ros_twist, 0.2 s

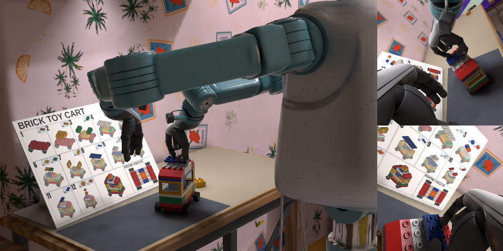R 472 103 145, -1 1 -100, 94 -35 -1, 15, tips 17 26 107, 17 67 108, 6 45 63. L 460 280 208, 0 1 -100, -50 86 0, 42, tips 15 -18 124, 24 -76 126, 6 -75 126. Base. Camera -529 1146 585, 66 -72 -23, -74 -67 -2

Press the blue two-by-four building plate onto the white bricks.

right_twist: {linear: {x: -0.003, y: 0.008, z: -0.013}, angular: {x: -0.02, y: 0.04, z: -0.02}}
right_gripper: {position: 0.000}
right_thumb: {thumb_x: 0.000, thumb_y: 0.000, thumb_z: 0.000}
right_index: {index_x: 0.000, index_y: 0.000, index_z: 0.000}
right_middle: {middle_x: 0.000, middle_y: 0.000, middle_z: 0.000}
left_twist: {linear: {x: 0.000, y: 0.000, z: 0.000}, angular: {x: 0.00, y: 0.00, z: 0.00}}
left_gripper: {position: 0.043}
left_thumb: {thumb_x: 0.000, thumb_y: 0.000, thumb_z: 0.000}
left_index: {index_x: 0.000, index_y: 0.000, index_z: 0.000}
left_middle: {middle_x: 0.000, middle_y: 0.000, middle_z: 0.000}
cmd_vel: {linear: {x: 0.000, y: 0.000}, angular: {z: 0.00}}
